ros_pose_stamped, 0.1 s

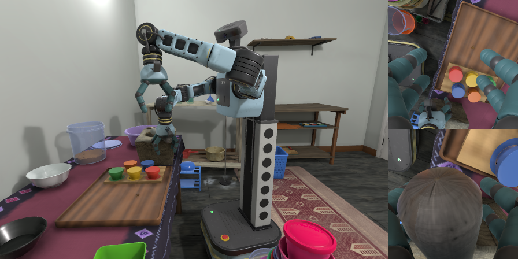R 446 116 805, 3 -17 -99, 98 19 0, 62, tips 19 -40 131, 19 38 131, -19 40 131, -19 -39 132. L 484 383 1033, -2 15 -99, 100 10 0, 59, tips 18 38 131, 19 -37 131, -19 -38 131, -19 38 131. Base. Camera 505 1029 1106, -21 -95 -22, -97 22 -2
right_pose: {position: {x: 0.4455, y: 0.1163, z: 0.8046}, orientation: {x: 0.634, y: 0.768, z: -0.056, w: 0.065}}
right_gripper: {position: 0.0622}
right_thumb: {thumb_x: 0.0186, thumb_y: -0.0402, thumb_z: 0.1312}
right_index: {index_x: 0.0186, index_y: 0.0382, index_z: 0.1309}
right_middle: {middle_x: -0.0186, middle_y: 0.0399, middle_z: 0.1310}
right_ring: {ring_x: -0.0186, ring_y: -0.0394, ring_z: 0.1320}
left_pose: {position: {x: 0.4837, y: 0.3833, z: 1.0329}, orientation: {x: -0.669, y: -0.739, z: -0.052, w: 0.057}}
left_gripper: {position: 0.0590}
left_thumb: {thumb_x: 0.0183, thumb_y: 0.0378, thumb_z: 0.1307}
left_index: {index_x: 0.0186, index_y: -0.0374, index_z: 0.1309}
left_middle: {middle_x: -0.0186, middle_y: -0.0380, middle_z: 0.1311}
left_ring: {ring_x: -0.0186, ring_y: 0.0380, ring_z: 0.1312}
base: {forward: 0.0000, left: 0.0000, turn_left: 0.000}

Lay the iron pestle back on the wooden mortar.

right_pose: {position: {x: 0.4474, y: 0.1126, z: 0.8177}, orientation: {x: 0.628, y: 0.774, z: -0.050, w: 0.060}}
right_gripper: {position: 0.0634}
right_thumb: {thumb_x: 0.0186, thumb_y: -0.0399, thumb_z: 0.1316}
right_index: {index_x: 0.0186, index_y: 0.0397, index_z: 0.1313}
right_middle: {middle_x: -0.0186, middle_y: 0.0404, middle_z: 0.1315}
right_ring: {ring_x: -0.0186, ring_y: -0.0393, ring_z: 0.1321}
left_pose: {position: {x: 0.4849, y: 0.3825, z: 1.0326}, orientation: {x: -0.669, y: -0.739, z: -0.052, w: 0.058}}
left_gripper: {position: 0.0592}
left_index: {index_x: 0.0186, index_y: -0.0375, index_z: 0.1308}
left_middle: {middle_x: -0.0186, middle_y: -0.0377, middle_z: 0.1311}
left_ring: {ring_x: -0.0186, ring_y: 0.0376, ring_z: 0.1312}
base: {forward: 0.0001, left: 0.0000, turn_left: 0.000}
